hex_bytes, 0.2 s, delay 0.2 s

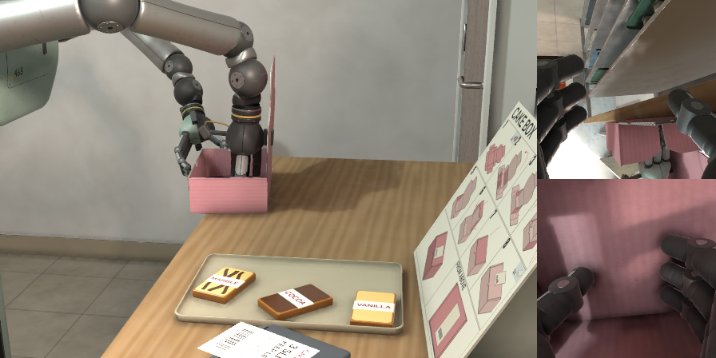R -61 487 1469, -7 100 2, 8 -2 100, 53, tips 0 -36 145, 23 34 147, 0 34 147, -23 35 146. L -166 527 1782, 22 65 -73, 97 -18 13, 65, tips 0 42 145, 23 -40 146, 0 -40 146, -23 -40 146. Base. Camera 508, 0 30 95, 100 2 0

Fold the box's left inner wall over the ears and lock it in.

80080080080080080095280080080080080080080080080080080080072280F7EA8208058277BE800800800800800800800800800800800800800800800
